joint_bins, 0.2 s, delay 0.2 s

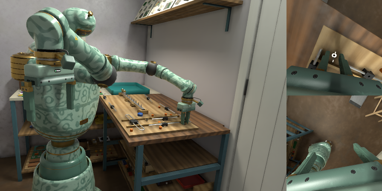R joints 97 -24 59 114 8 163 15, 412 -390 271, 0 0 -100, 0 -100 0, 110. L joints 98 48 -105 69 119 -87 19, 592 383 34, 0 0 -100, -46 -89 0, 28. Torso joints 249. Base. Camera 837 -732 440, -42 88 -23, 90 44 6

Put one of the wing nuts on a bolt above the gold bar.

128 128 128 128 128 128 128 255 128 128 128 128 128 128 128 65 128 128 128 128
